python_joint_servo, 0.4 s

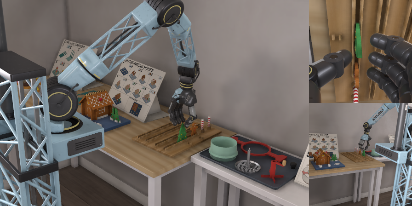R joints 25 48 38 104 -35 41 -67, 717 51 117, -1 8 -100, -13 99 8, 25, tips 0 -25 176, 30 22 178, 0 23 178, -30 22 178. Torso joints 577. Camera -539 -1314 908, 58 73 -35, 79 -62 1
arm.servo_j([0.438, 0.830, 0.655, 1.817, -0.611, 0.711, -1.167])
arm.gripper.move(0.025)
arm.move_thumb(0.000, -0.025, 0.176)
arm.move_index(0.030, 0.022, 0.178)
arm.move_middle(0.000, 0.023, 0.178)
arm.move_ring(-0.030, 0.022, 0.178)
torso.move(0.577)

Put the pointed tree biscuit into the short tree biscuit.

arm.servo_j([0.433, 0.838, 0.645, 1.820, -0.620, 0.696, -1.162])
arm.gripper.move(0.024)
arm.move_index(0.030, 0.023, 0.178)
arm.move_middle(0.000, 0.022, 0.178)
arm.move_ring(-0.030, 0.023, 0.178)
